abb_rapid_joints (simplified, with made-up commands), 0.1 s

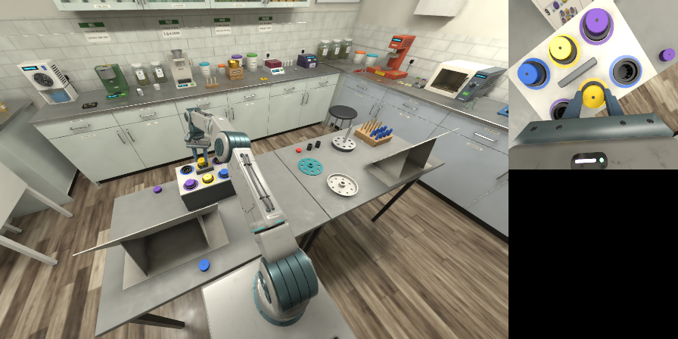R joints 3 65 25 41 -13 89 42, 713 85 1033, -22 12 -97, 50 86 -1, 40. Torso joints 609. Base. Camera -3 116 1623, 64 -30 -71, -42 -91 0
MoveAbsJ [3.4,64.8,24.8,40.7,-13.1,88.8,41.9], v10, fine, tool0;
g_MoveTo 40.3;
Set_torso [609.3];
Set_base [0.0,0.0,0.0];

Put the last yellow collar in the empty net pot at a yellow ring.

MoveAbsJ [3.6,64.9,24.7,41.6,-13.0,87.9,41.9], v40, fine, tool0;
g_MoveTo 34.0;
